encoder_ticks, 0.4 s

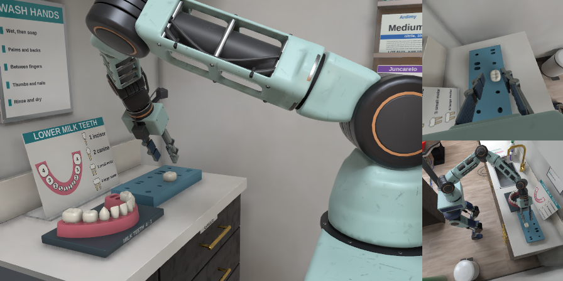R joints -17 66 -65 84 32 38 48, 583 -375 975, 5 -63 -77, -100 -7 -1, 46. Torso joints 388. Base. Camera 47 504 1232, 40 -89 -21, -91 -41 -1
1859,2801,1308,3001,2413,2481,2595,46,388,0,0,2048

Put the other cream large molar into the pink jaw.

1905,2860,1299,2918,2417,2544,2669,46,388,0,0,2048
